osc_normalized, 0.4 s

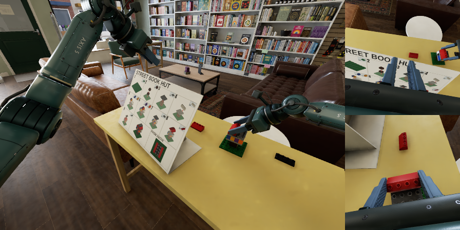R 577 -243 97, 40 57 -71, 82 -57 0, 63. L 638 85 343, 50 -50 -70, -72 -70 -1, 22. Base. Camera 116 3 454, 84 2 -55, 3 -100 0

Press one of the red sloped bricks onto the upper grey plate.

[0.001, 0.001, -0.012, 0.001, 0.002, -0.002, 0.04, 0.000, 0.000, 0.000, 0.000, 0.000, 0.000, 0.59, 0.000, 0.000, 0.000]
